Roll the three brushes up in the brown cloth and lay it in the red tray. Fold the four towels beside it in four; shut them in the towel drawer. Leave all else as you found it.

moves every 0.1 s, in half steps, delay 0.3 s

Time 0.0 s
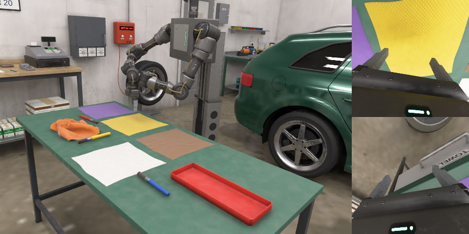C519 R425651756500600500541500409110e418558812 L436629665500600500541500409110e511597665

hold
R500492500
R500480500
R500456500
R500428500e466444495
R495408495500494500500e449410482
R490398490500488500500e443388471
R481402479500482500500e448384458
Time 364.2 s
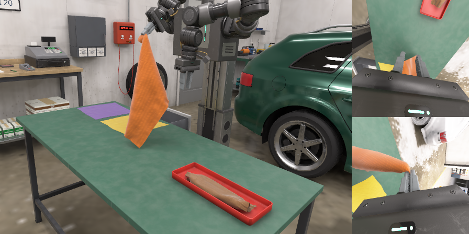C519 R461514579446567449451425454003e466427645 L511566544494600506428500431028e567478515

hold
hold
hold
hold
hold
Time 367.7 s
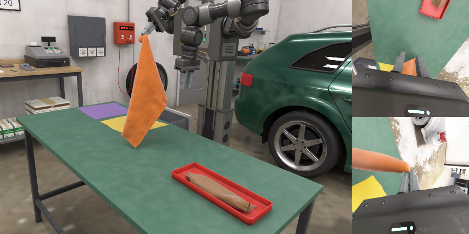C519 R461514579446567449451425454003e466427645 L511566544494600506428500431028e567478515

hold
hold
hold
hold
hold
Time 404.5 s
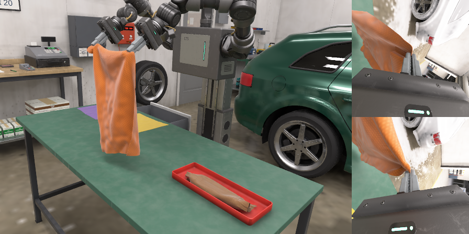C519 R413526546445561443453421460002e440468644 L458527499439561449456421458003e560478527

hold
hold
hold
hold
hold
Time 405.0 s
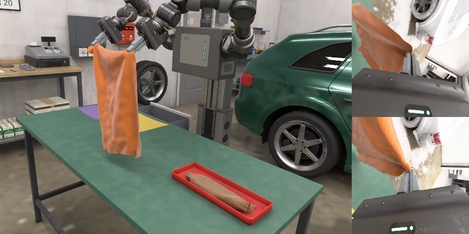C519 R413526546445561443453421460002e440468644 L458527499439561449456421458003e560478527

hold
hold
hold
hold
hold
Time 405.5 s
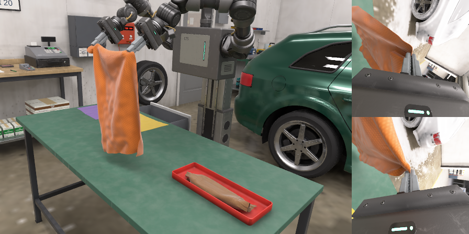C519 R413526546445561443453421460002e440468644 L457527499439561449456421458003e560478527

hold
hold
hold
hold
hold
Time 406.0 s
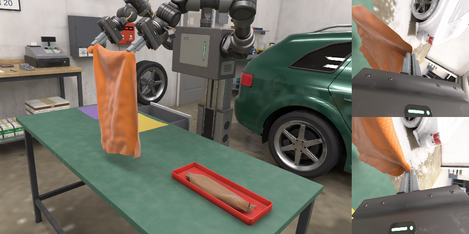C519 R413526546445561443453421460002e440468644 L457527499439561449456421458003e560478527

hold
hold
hold
hold
hold
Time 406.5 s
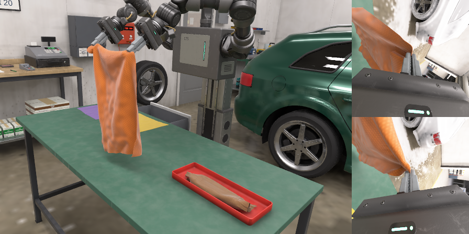C519 R413526546445561443453421460002e440468644 L457527499439561449456421458003e560478527

hold
hold
hold
hold
hold
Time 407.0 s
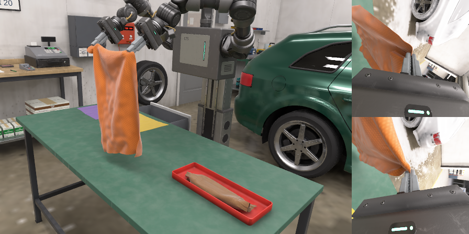C519 R413526546445561443453421460002e440468644 L457527499439561449456421458003e560478527

hold
hold
hold
hold
hold
hold
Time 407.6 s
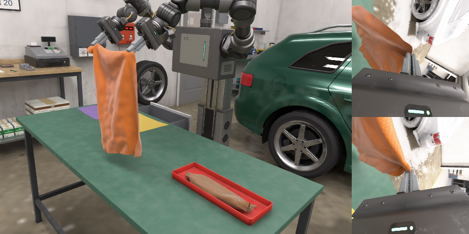C519 R413526546445561443453421460002e440468644 L457527499439561449456421458003e560478527

hold
R498502498 L497506497
R492506493 L492514493
R483512487500498502500 L486530485
R475518481 L478544476498500502500
R468522474499496504500 L475554469
R467528470 L472560467
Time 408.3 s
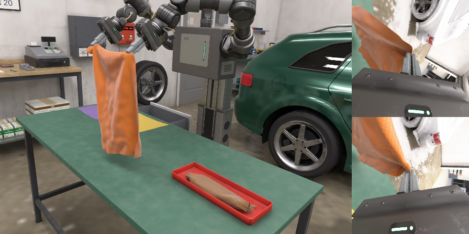C519 R412527546445561443453421460002e440468643 L457528499439561449456421458003e560479526

R467530470499496504500 L470560466498500502500
R467532472 L470562466497500503500
R467532470498496502500 L470562466e472542494
R469534472498498502500 L473560469e472540496
R485532487500498500500 L486550485500500500500e485528497
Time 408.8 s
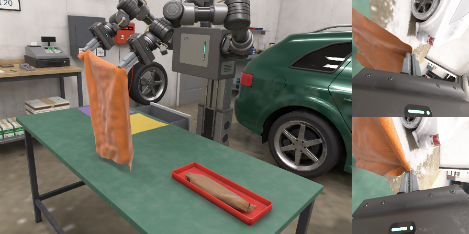C519 R404534538445560442456420459002e438476638 L449543490438560449457420459003e553491523

R506528507 L507540505502500498500
R534522534503500497500 L533526530503500497500
R555518554505500495500 L551518548505500495500
R564516562507500494500 L562518558507500494500
R564522562509500494500 L559522557507500492500e535488492
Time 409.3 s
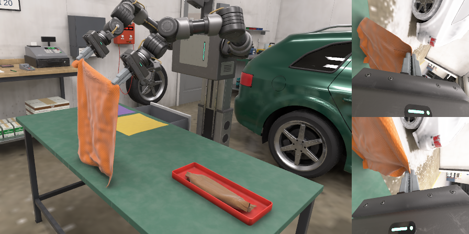C519 R402542537446560441456420458002e436481637 L448555488439561449456421458003e551497522

R557532553509500492500 L554530550509500492500e525492495
R549540549510500490500 L546538543510500490500e518496496
R545548546512500487500 L541546540510500488500e511506496
R544548544512500487500 L539548541510500488500e507506496
R544554544512500489500 L541552540510500490500e505508497
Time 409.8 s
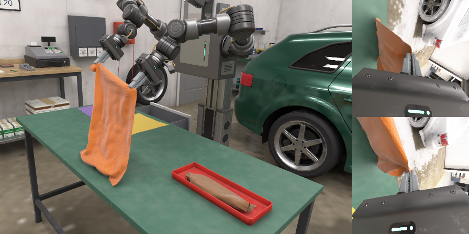C519 R415547549449566444452425455002e434476641 L461560500442566452452425454003e558495520

R544556544512500489500 L543552540512500489500e507508496
R544556542512500489500 L543554538512500487500e505514495
R541556540512500489500 L539554537512500487500e499514496
R543556540512500487500 L539556539512500487500e497516497
R539552539512500487500 L537552537512500487500
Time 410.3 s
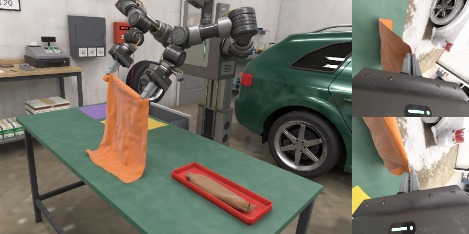C519 R426560560456575451446434448002e433478642 L471572509448575458446434448003e560497519

R526534527 L526532525
hold
L502502502
hold
hold
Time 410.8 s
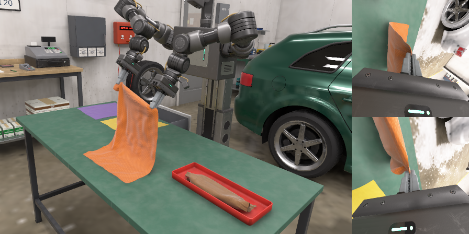C519 R434571568462582457441443443002e432482641 L478583517455582465440443443003e561500518

R516520515505500495500 L514522515505500495500
R531542530510500490500 L529542531510500490500
R541556540514500487500 L541558538514500487500
R541556540513500485500e496520491 L541556536512500487500
R541558540513500485500 L539558537514500487500
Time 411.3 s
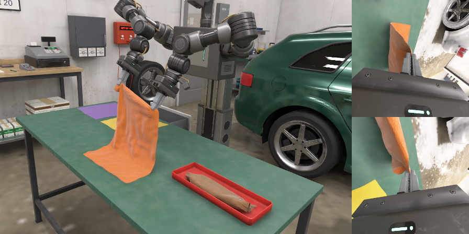C519 R437574571465584459439446442002e431483640 L481587519458585467439447442003e560502518

R541558540514500487500 L537556537514500487500
R541558540514500487500 L539556537514500487500
R541556540514500487500 L539554537512500487500
R541556540514500487500 L539552537511500485500e488518501
R541556540514500487500 L537550537513500485500
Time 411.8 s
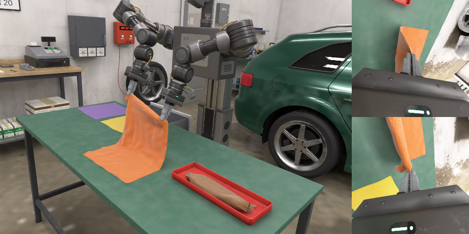C519 R446587579473591468434458437002e430488638 L490600527466591476434459437003e560507517

R541556540513500485500 L536546535513500485500
R542556542513500485500 L536544535515500484500
R544556542515500484500 L536542533515500484500
R543554540515500484500 L536540533515500484500
R544554542517500482500 L533538532515500484500
